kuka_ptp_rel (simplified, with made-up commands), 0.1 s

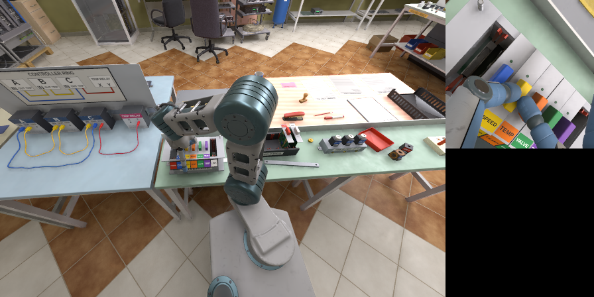R joints -22 -39 -1 128 26 41 134, 472 278 168, 37 -3 -93, -5 -100 2, 1, tips 0 -11 157, 121 0 141, 0 9 156, -120 0 142. Torso joints 575. Base. Camera 12 155 738, 59 -6 -81, -10 -99 0

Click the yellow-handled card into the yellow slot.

PTP_REL {A1 -0.02, A2 0.07, A3 0.38, A4 0.03, A5 -0.15, A6 -0.38, A7 0.18}
GRIP(0.0)
